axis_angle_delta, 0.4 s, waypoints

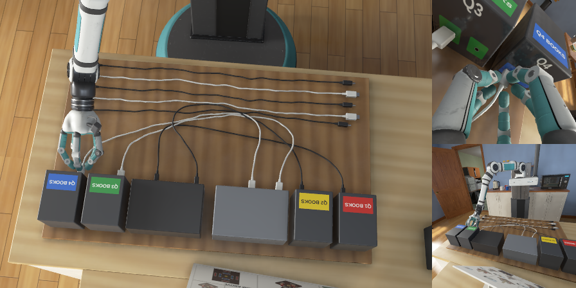R 712 -357 59, 87 -1 -49, -15 -95 -26, 24, tips 0 -20 145, 19 -6 145, 12 16 145, -12 16 145, -20 -7 145. Base. Camera 1075 31 1412, -31 -2 -95, -7 100 0

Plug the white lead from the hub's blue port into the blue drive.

position: 0.3 0.0 0.0; gripper: 2.6; thumb: 0.0 0.0 0.1; index: 0.0 0.0 0.2; middle: 0.0 0.0 0.2; ring: 0.1 0.0 0.2; little: 0.0 0.1 0.2
base: 0.0 0.0 0.0
